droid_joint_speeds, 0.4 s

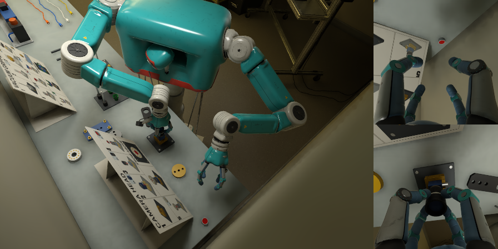R joints 95 11 -92 96 -90 71 98, 319 61 92, 0 0 -100, -100 -8 0, 27, tips 0 -20 122, 20 0 122, 0 20 122, -20 0 122. L joints 32 60 -30 126 37 -85 8, 489 321 162, 65 6 -76, -54 73 -41, 60, tips 0 37 123, 37 0 123, 0 -37 123, -37 0 123. Torso joints 508. Base. Camera 797 275 920, -55 -12 -83, -32 94 8

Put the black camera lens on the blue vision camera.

[-0.01, 0.01, 0.00, 0.01, -0.03, -0.01, 2.09, 0.90, 0.000, 0.000, 0.000, 0.000, 0.000, 0.000, 0.000, 0.000, 0.000, 0.000, 0.000, 0.000, 0.00, 0.00, 0.00, 0.00, 0.00, 0.00, 0.00, 0.52, 0.000, 0.000, 0.000, 0.000, 0.000, 0.000, 0.000, 0.000, 0.000, 0.000, 0.000, 0.000, 0.000, 0.000, 0.000, 0.000]
